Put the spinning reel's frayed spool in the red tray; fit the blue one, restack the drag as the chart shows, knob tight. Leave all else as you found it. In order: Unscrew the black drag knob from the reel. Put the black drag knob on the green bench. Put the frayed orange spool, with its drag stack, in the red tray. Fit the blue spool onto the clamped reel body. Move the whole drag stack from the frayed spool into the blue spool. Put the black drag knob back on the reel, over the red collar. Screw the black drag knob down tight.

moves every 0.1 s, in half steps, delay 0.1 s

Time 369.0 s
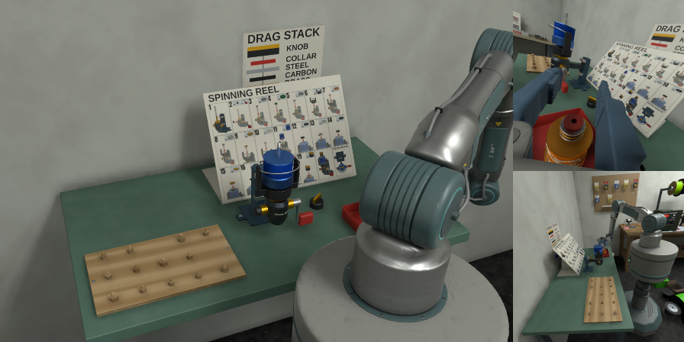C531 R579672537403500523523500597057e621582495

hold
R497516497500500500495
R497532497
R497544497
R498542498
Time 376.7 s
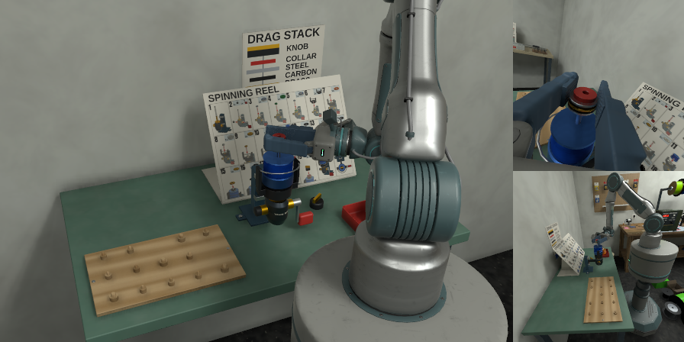C531 R510638521403500523523500597034e571543493

R500508498
R500510498
R500494498
hold
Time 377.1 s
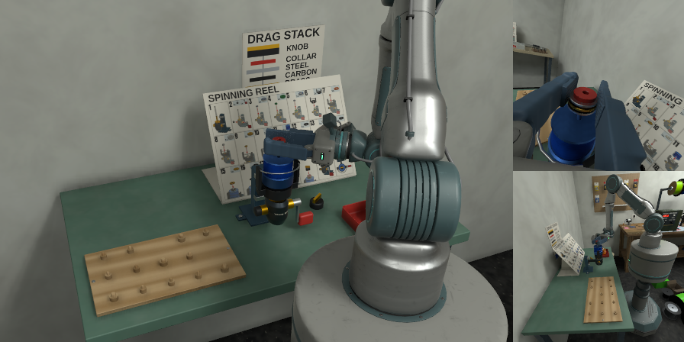C531 R510639521403500523523501597034e571545495

hold
hold
hold
hold
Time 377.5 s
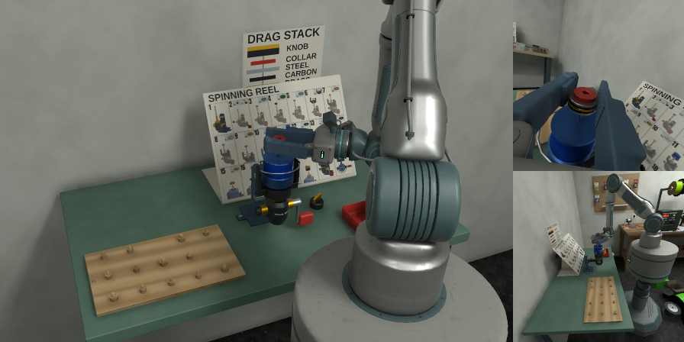C531 R510638521403500523523500597034e571544494

hold
R500500498
R500504498
R500508498
R500508498
R500510498
